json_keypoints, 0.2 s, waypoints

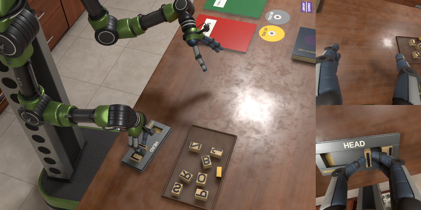R 407 -199 44, 7 -9 -99, -32 -94 6, 10, tips 0 -14 145, 12 13 146, -12 13 146. L 620 188 165, 67 -28 -68, -27 -96 13, 126, tips 0 75 145, 12 -74 147, -12 -74 147. Base. Camera 783 -1061 1359, -21 62 -76, 97 22 -9
{"right": {"points": [398.6, -187.7, 163.0, 411.9, -184.5, 42.8, 402.3, -212.8, 44.7], "thumb": [0.0, -13.8, 144.8], "index": [11.5, 13.2, 146.0], "middle": [-11.5, 13.2, 145.9]}, "left": {"points": [539.7, 221.4, 247.3, 601.0, 117.9, 174.7, 639.9, 257.5, 155.8], "thumb": [0.0, 75.2, 145.4], "index": [11.5, -74.1, 146.5], "middle": [-11.5, -74.1, 146.5]}, "base": [0.0, 0.0, 0.000]}

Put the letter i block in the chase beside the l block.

{"right": {"points": [405.6, -190.3, 157.9, 411.0, -190.2, 37.6, 404.6, -209.1, 39.0], "thumb": [0.0, -8.5, 142.8], "index": [11.5, 8.3, 144.2], "middle": [-11.5, 8.4, 144.1]}, "base": [0.1, 0.0, 0.000]}
